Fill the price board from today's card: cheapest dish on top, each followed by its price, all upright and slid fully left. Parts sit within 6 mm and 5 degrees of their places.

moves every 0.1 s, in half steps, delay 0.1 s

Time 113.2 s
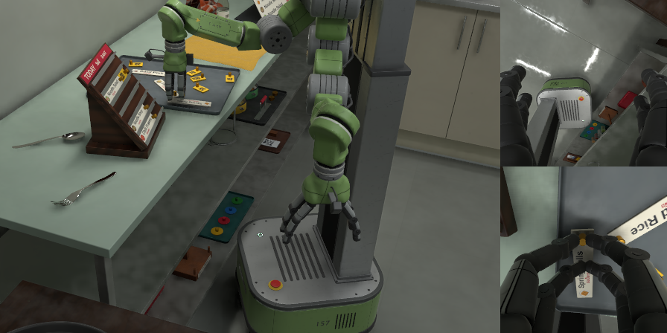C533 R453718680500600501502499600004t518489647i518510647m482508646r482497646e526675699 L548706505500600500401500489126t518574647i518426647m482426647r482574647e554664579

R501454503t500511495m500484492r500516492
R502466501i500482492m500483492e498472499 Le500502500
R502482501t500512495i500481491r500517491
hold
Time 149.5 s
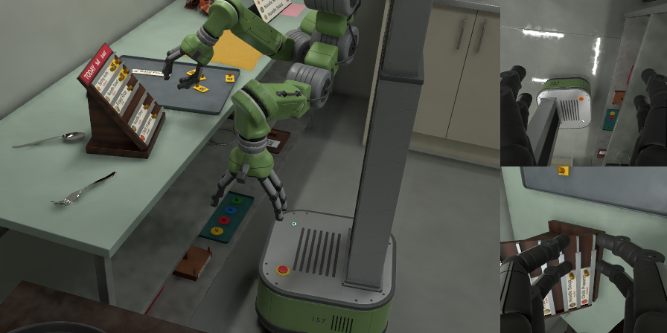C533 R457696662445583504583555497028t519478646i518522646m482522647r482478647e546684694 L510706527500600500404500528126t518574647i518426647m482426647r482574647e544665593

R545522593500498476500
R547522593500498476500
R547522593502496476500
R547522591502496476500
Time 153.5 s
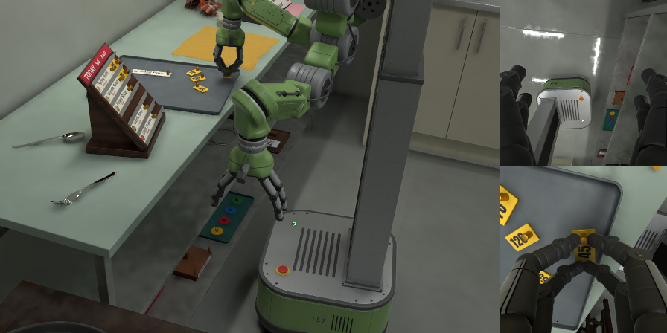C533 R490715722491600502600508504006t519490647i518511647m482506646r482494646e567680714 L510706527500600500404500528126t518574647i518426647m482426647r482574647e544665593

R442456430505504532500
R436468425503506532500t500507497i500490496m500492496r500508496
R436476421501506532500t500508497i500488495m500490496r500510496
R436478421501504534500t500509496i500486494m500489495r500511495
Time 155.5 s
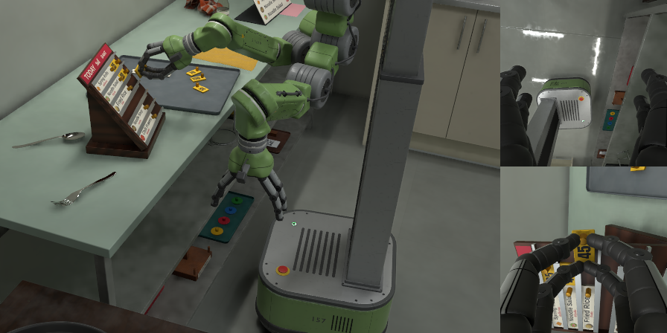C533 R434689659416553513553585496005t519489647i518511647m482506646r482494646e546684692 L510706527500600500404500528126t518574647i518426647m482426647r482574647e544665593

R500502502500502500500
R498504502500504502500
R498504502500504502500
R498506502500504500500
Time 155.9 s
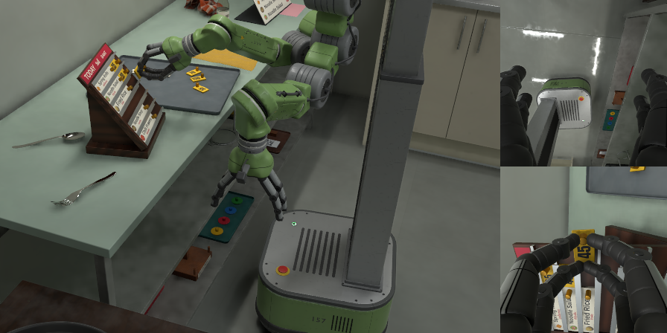C533 R434690659416552514552585495005t519489647i518511647m482506646r482494646e546684692 L510706527500600500404500528126t518574647i518426647m482426647r482574647e544665593

R496506500
R494506500
R496504502
R500504502500500498500
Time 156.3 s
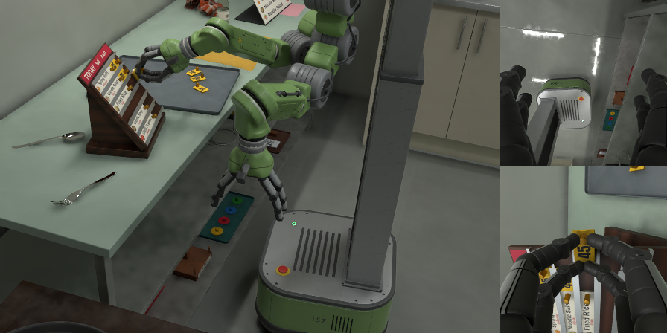C533 R432691659416553516552585494005t519489647i518511647m482506646r482494646e545684691 L510706527500600500404500528126t518574647i518426647m482426647r482574647e544665593

R502504500
R502504500500500498500
R500502500498500494500
R498498498497498490500
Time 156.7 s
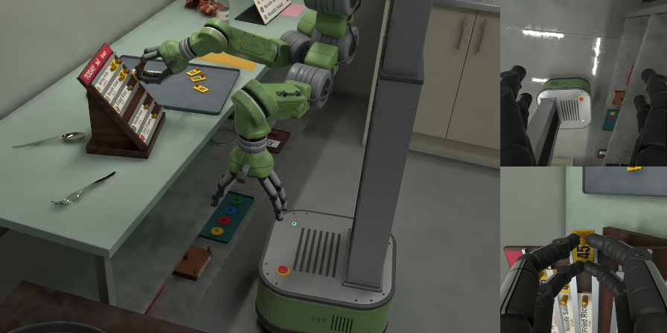C533 R432692659417554515554584494005t519489647i518511647m482506646r482494646e544683691 L510706527500600500404500528126t518574647i518426647m482426647r482574647e544665593

R494496496497498488500
R494496496495498490500
R497498490498498494500
R498496480
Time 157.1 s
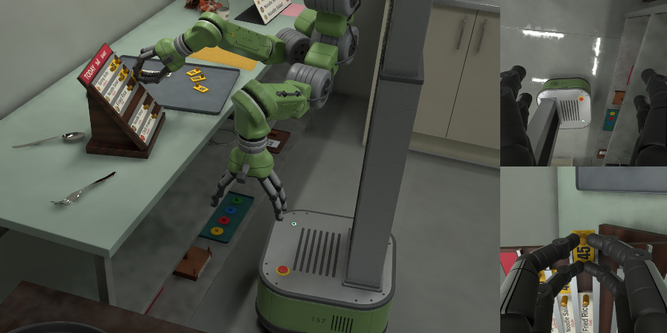C533 R431692657422561513561579493005t519489647i518511647m482506646r482494646e540681690 L510706527500600500404500528126t518574647i518426647m482426647r482574647e544665593

R500496470498498500500
R501498462496496500500
R499498456496496500500
R499498458
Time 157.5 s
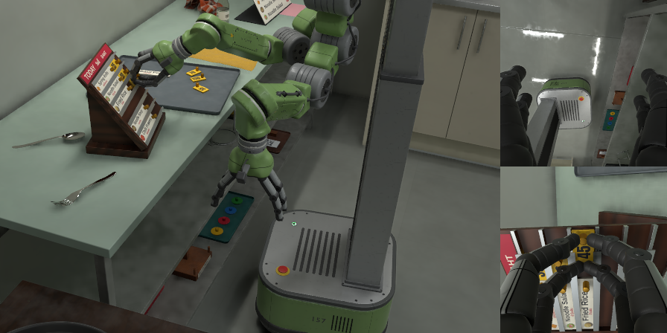C533 R430692650422561510561579492005t519489647i518511647m482506646r482494646e539679687 L510706527500600500404500528126t518574647i518426647m482426647r482574647e544665593

R500496472
R501498484
hold
hold
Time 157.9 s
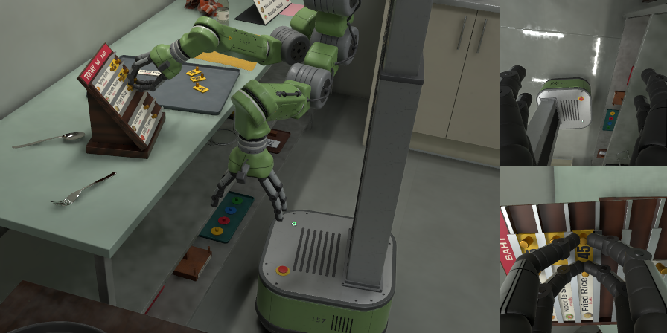C533 R430692644422561510561579492005t519489647i518511647m482506646r482494646e537677683 L510706527500600500404500528126t518574647i518426647m482426647r482574647e544665593

hold
R504498502t500503499i500495498m500496499r500503499
Rt501500500i500499500m500499500r500501500
R504496502t500499500i500501500m500501500r500499500
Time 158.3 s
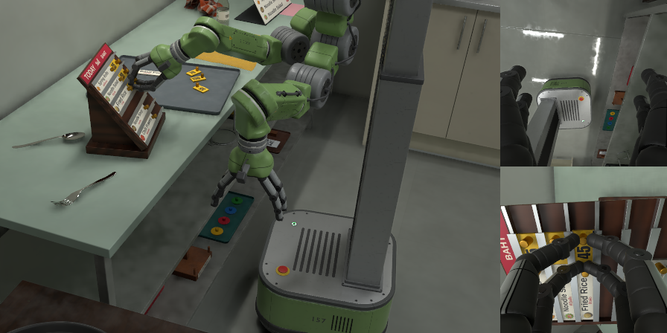C533 R430692644422561510561579492006t519489647i518511647m482506646r482494646e537677683 L510706527500600500404500528126t518574647i518426647m482426647r482574647e544665593

R506496502t500499500i500502500m500502500r500498500
R508492501t500498499i500502499m500502499r500498499
R512490503498500500500t500497500i500503500m500503500r500497500
R517490513494502498500t500492500i500508500m500510500r500489500
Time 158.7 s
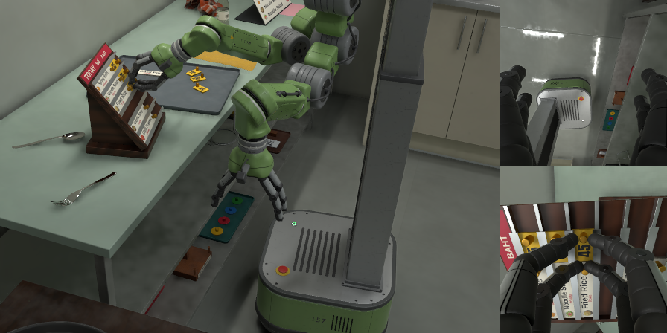C533 R431691644422561510561579492010t519487647i518513647m482508646r482492646e538677683 L510706527500600500404500528126t518574647i518426647m482426647r482574647e544665593

R520492530490508495500t499491500i500510500m500513501r500487501
R525494560479518488500i500507500
R529496584466526481500m500507500r500494500
R522506601462534475500
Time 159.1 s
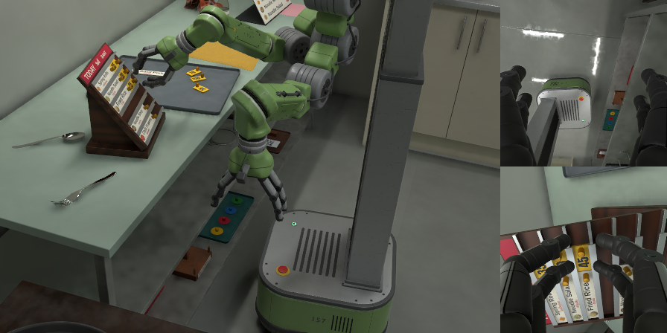C533 R436690653427567508564573477028t518478647i518522647m482520647r482479647e540679687 L510706527500600500404500528126t518574647i518426647m482426647r482574647e544665593

R513518607460540471500
R502528606462546471500
R494532605466548471500
R490536605468550470500
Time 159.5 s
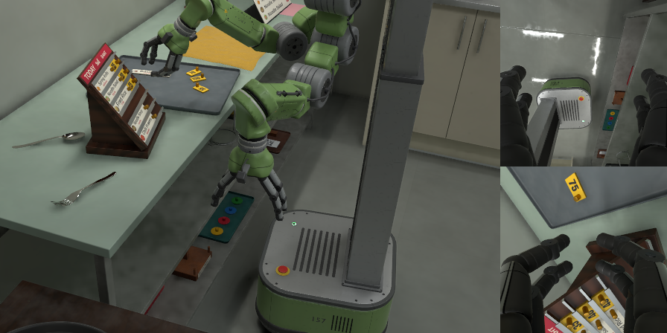C533 R438695676445583506563547438029t518477647i518523647m482523646r482478646e537679696 L510706527500600500404500528126t518574647i518426647m482426647r482574647e544665593

R490536605472552470500
R492536605474554470500
R494534603476554470500
R496534605482554469500
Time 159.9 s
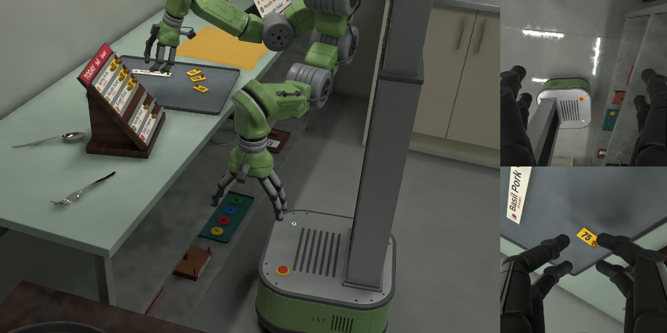C533 R436704699467594504540518410029t518477647i518523647m482523646r482478646e528676705 L510706527500600500404500528126t518574647i518426647m482426647r482574647e544665593

R498530606486556469500
R500528604488556469500
R502524596490550473500
R504516572494538480500
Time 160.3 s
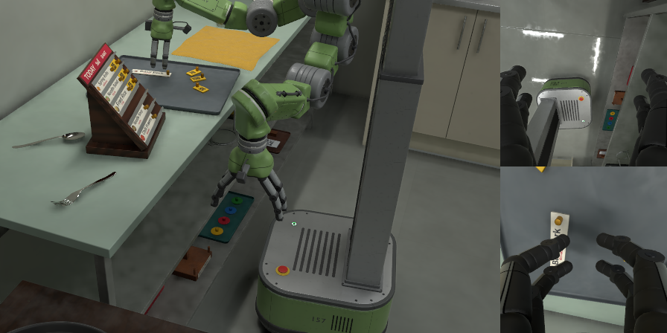C533 R436712724494600501497500400029t518477647i518523647m482523646r482478646e515666718 L510706527500600500404500528126t518574647i518426647m482426647r482574647e544665593

R503510544499524486500
R504502520
R502498506
hold
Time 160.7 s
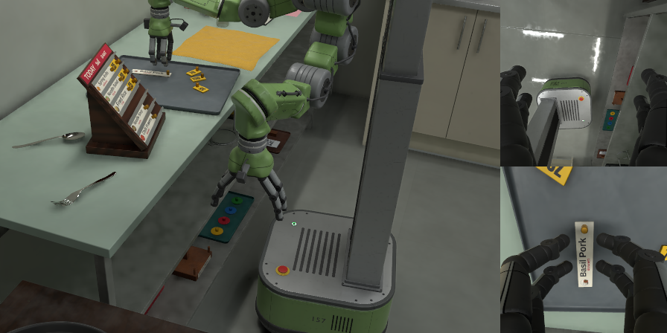C533 R437713729501600500486500401029t518477647i518523647m482523646r482478646e512663720 L510706527500600500404500528126t518574647i518426647m482426647r482574647e544665593

R502498502500500500500
hold
R502502502t500503500i500497500m500498500r500502500
R502512500t500506500i500495500m500496500r500504500
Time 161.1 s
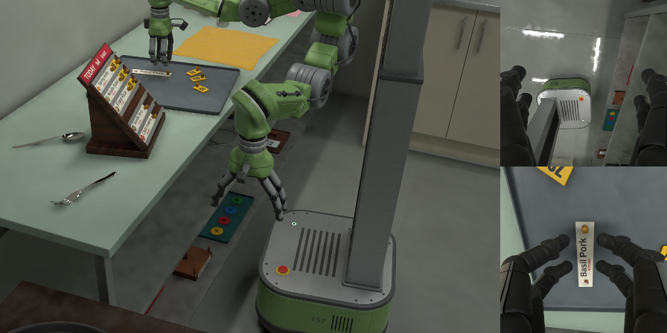C533 R437713730501600500486500401029t518477647i518523647m482523646r482478646e512663720 L510706527500600500404500528126t518574647i518426647m482426647r482574647e544665593

R502522500500502502500i500495500m500496500r500504500
R502530500t500506500i500495500m500496500r500504500
R504532500t500506500i500495500m500496500r500504500
R504526500t500506500i500495500m500496500r500504500
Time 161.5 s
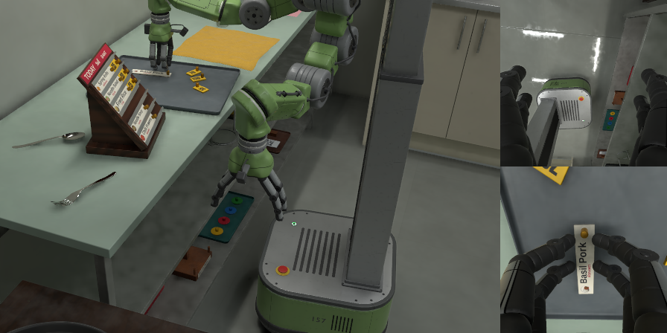C533 R437719729500600500485500401014t518486647i518516647m482518646r482483646e513665720 L510706527500600500404500528126t518574647i518426647m482426647r482574647e544665593

R502518502t500506500i500494500m500496500r500504500
Rt500505500i500494500m500496500r500505500
Rt500501499i500499499m500496500
Rt500500499m500495500r500505500
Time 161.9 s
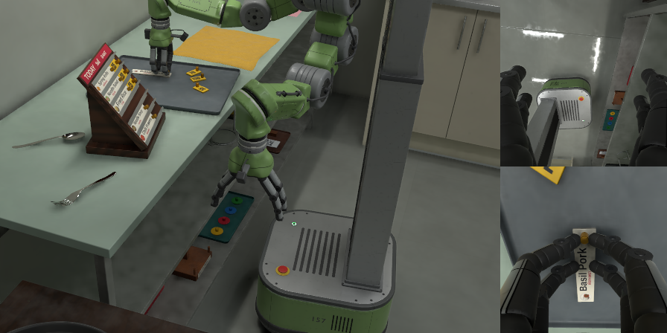C533 R437722729500600500485500401007t518490647i518513648m482513646r482488646e513666720 L510706527500600500404500528126t518574647i518426647m482426647r482574647e544665593

Rm500495500r500505500
Ri500499500m500495500r500505500
Rm500495500r500505500
Ri500499500m500498500r500502500
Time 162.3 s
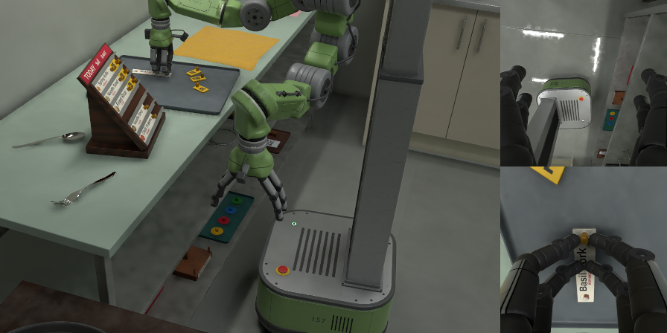C533 R437722729500600500485500401008t518489647i518514647m482508647r482493647e513666720 L510706527500600500404500528126t518574647i518426647m482426647r482574647e544665593

Rt500504499i500494498m500496498r500504498
Rt500507497i500490495m500492495r500509495
Rt500504498i500494497m500495497r500505497
Rt500505498i500494498m500495498r500505498
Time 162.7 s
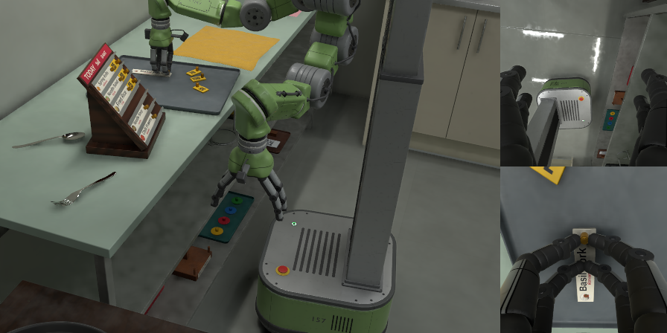C533 R437722729500600500485500401006t518490646i518512646m482507646r482495646e513666720 L510706527500600500404500528126t518574647i518426647m482426647r482574647e544665593

Ri500493498
Rt500503499i500495499m500496499r500504499
Rt500501499i500498499m500498499r500501499
Rt500499500i500500499m500501500r500499500
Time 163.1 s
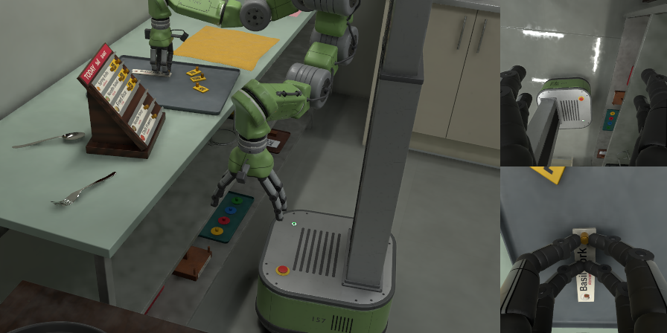C533 R437722729500600500485500401006t518490646i518513647m482507646r482494646e513666720 L510706527500600500404500528126t518574647i518426647m482426647r482574647e544665593

Rt500499500i500501500
Rt500498500i500502500m500502500r500498500
Rt500497500i500503500m500503500r500498500
Rt500495500i500505500m500507500r500493500
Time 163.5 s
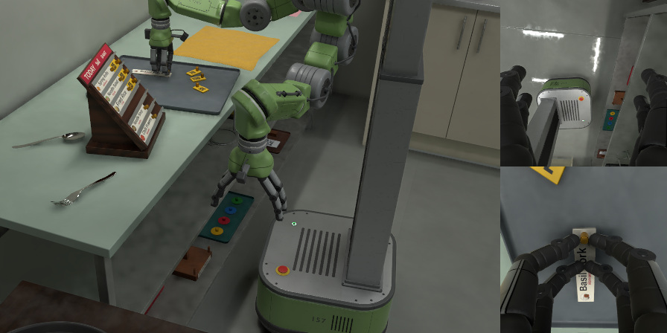C533 R437722729500600500485500401010t518488646i518515646m482509646r482492646e513666720 L510706527500600500404500528126t518574647i518426647m482426647r482574647e544665593

Ri500503500m500507500r500492500
R502500500i500501500
Ri500499500
hold
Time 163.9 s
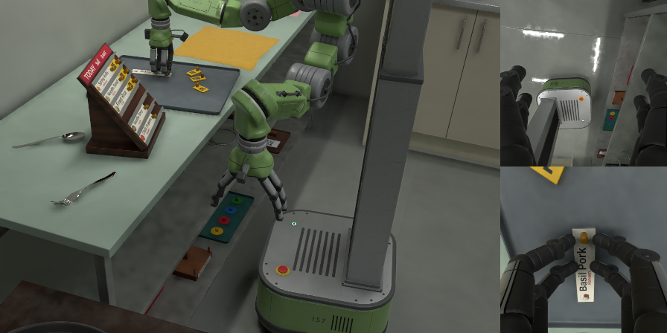C533 R437722729500600500485500401018t518484646i518518646m482515646r482485646e513666720 L510706527500600500404500528126t518574647i518426647m482426647r482574647e544665593

hold
Rm500501500r500499500
R504498502
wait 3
Rt500505500i500496500m500496500r500504500
hold
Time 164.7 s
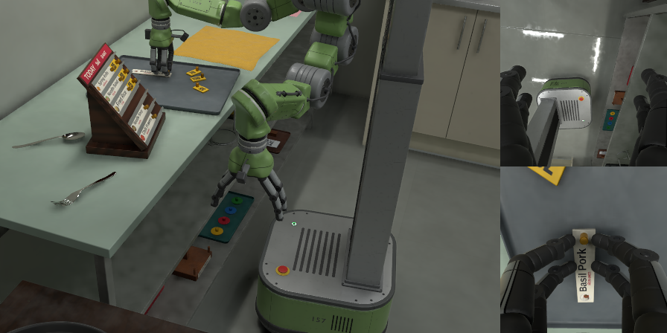C533 R437722729500600500485500401017t518484646i518517646m482517646r482483646e513666720 L510706527500600500404500528126t518574647i518426647m482426647r482574647e544665593

Rt500505500i500495500m500496500r500504500
Rt500505500i500495500m500496500r500504500
Rt500505500i500495500m500496500r500504500
Rt500499500i500501500m500496500r500504500
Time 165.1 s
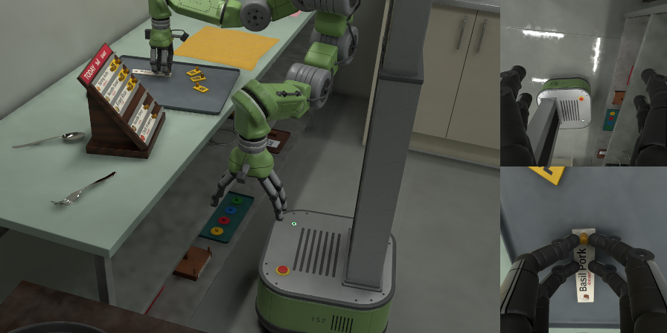C533 R437722729500600500485500401007t518489647i518513647m482512646r482488646e513666720 L510706527500600500404500528126t518574647i518426647m482426647r482574647e544665593

Rm500496500r500504500
Ri500500499m500496500r500504500
Rm500496500r500505500
Rt500504499i500495499m500498499r500502499
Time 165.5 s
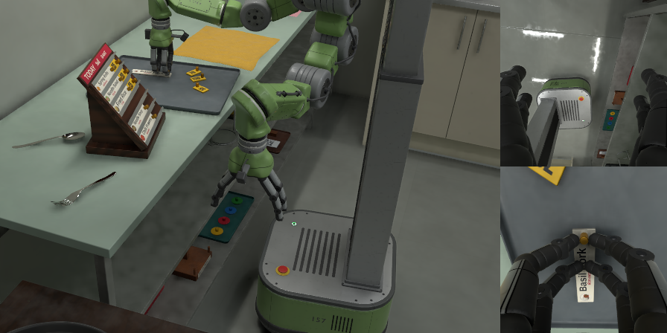C533 R437722729500600500485500401009t518488647i518514647m482508646r482492646e513666720 L510706527500600500404500528126t518574647i518426647m482426647r482574647e544665593

Rt500508497i500490496m500493496r500507496
Rt500510496i500486495m500488494r500512494
Ri500486494r500512494
Rt500509496
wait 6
R502488502t500514494i500480491m500482491r500517491
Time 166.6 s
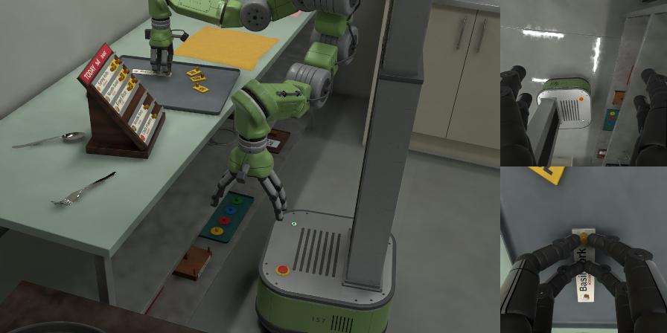C533 R437722729500600500485500401005t518490646i518511646m482506646r482495646e513666720 L510706527500600500404500528126t518574647i518426647m482426647r482574647e544665593

R502476502t500517491i500475487m500477487r500522487
R502460502t500517491r500523487
R504448500t500517491i500475487
R502452500
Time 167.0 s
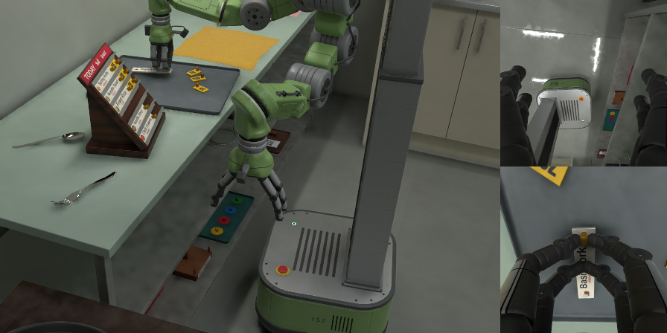C533 R437717729500600500485500401004t518491646i518511646m482505645r482495645e513665720 L510706527500600500404500528126t518574647i518426647m482426647r482574647e544665593

R502468500
R502482502
hold
hold
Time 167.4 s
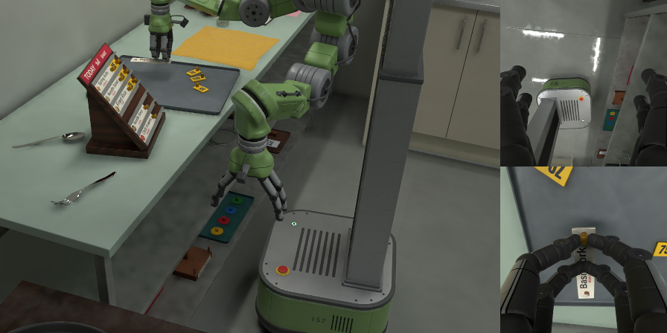C533 R437710729500600500485500401004t518491646i518511646m482505645r482495645e512663720 L510706527500600500404500528126t518574647i518426647m482426647r482574647e544665593

hold
R506496494500494504500
R509492483501484510500
R512486469502470520500
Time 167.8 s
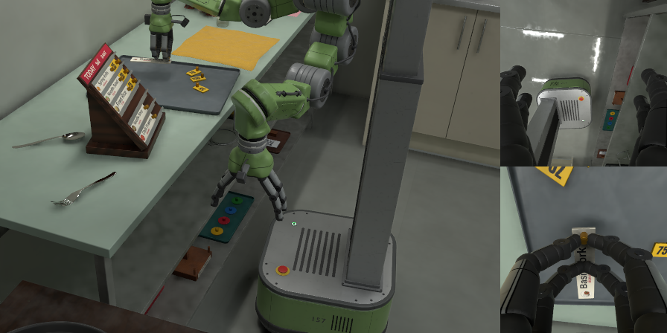C533 R437709728498600500489500401004t518491646i518511646m482505645r482495645e513663720 L510706527500600500404500528126t518574647i518426647m482426647r482574647e544665593

R514480455504456528500
R520476446511448531500
R519476440515444535500
R519476438519444535500
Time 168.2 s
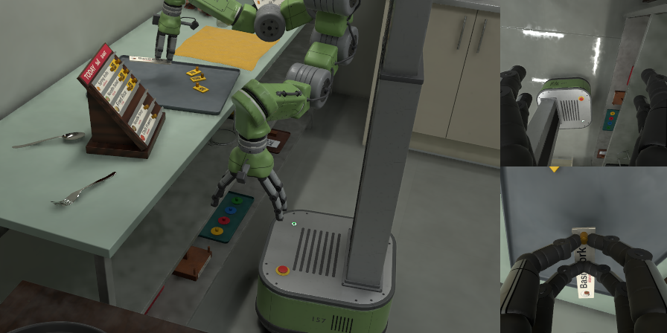C533 R440705718476597502522507403004t518491646i518511646m482505645r482495645e524672715 L510706527500600500404500528126t518574647i518426647m482426647r482574647e544665593

R519476438521446534500
R521476438525446536500
R521476440529448536500
R521476440533450536500
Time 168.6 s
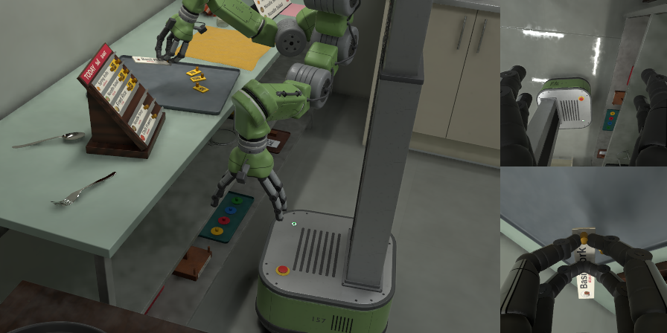C533 R443699704450586503554534423004t518491646i518511646m482505645r482495645e539682710 L510706527500600500404500528126t518574647i518426647m482426647r482574647e544665593

R519476440535452533500
R517478440539456535500
R513482441543460535500
R506488445545466531500
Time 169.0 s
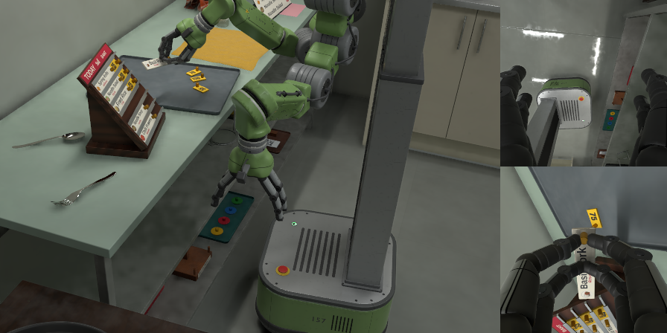C533 R446694690428569504562567459004t518491646i518511646m482505645r482495645e554688707 L510706527500600500404500528126t518574647i518426647m482426647r482574647e544665593

R498494452542472525500
R495496466532482520500
R496500480521490512500
R499500492
